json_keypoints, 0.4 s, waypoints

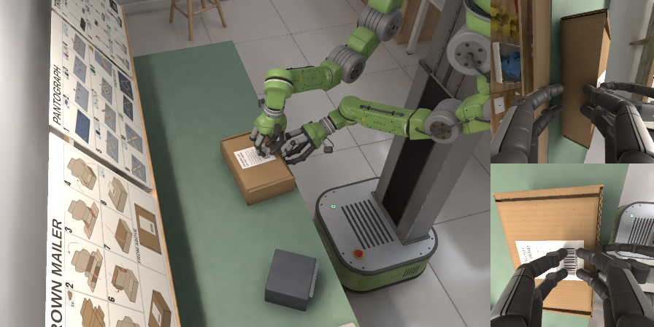R 519 -15 879, 13 1 -99, -99 -9 -14, 12, tips 18 -14 147, 18 14 145, -18 13 145, -18 -15 147. L 456 -9 837, 90 9 -44, 43 4 90, 28, tips 18 23 147, 18 -21 146, -18 -21 147, -18 21 147. Base. Camera 845 887 1919, -18 -63 -76, -96 29 -1
{"right": {"points": [503.1, -16.5, 998.3, 534.9, -13.3, 881.5, 503.4, -16.3, 877.2], "thumb": [18.3, -14.1, 146.8], "index": [18.4, 13.9, 145.4], "middle": [-18.4, 13.5, 145.4], "ring": [-18.4, -15.3, 146.9]}, "left": {"points": [348.0, -19.8, 889.2, 465.9, -8.1, 858.6, 445.1, -10.1, 815.3], "thumb": [18.4, 22.7, 146.6], "index": [18.4, -21.4, 146.5], "middle": [-18.4, -21.3, 146.8], "ring": [-18.4, 20.8, 146.8]}, "base": [0.0, 0.0, 0.000]}

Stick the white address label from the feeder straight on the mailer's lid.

{"right": {"points": [504.8, -16.1, 998.5, 539.8, -13.0, 881.7, 496.4, -17.2, 876.8], "thumb": [18.2, -20.3, 146.7], "index": [18.4, 22.8, 147.7], "middle": [-18.4, 23.4, 147.7], "ring": [-18.4, -20.1, 146.8]}, "left": {"points": [349.0, -19.6, 888.7, 466.8, -7.9, 857.8, 446.0, -9.9, 814.8], "thumb": [18.4, 22.6, 147.6], "index": [18.4, -22.2, 146.4], "middle": [-18.4, -21.1, 146.1], "ring": [-18.4, 20.9, 146.8]}, "base": [0.0, 0.1, 0.000]}
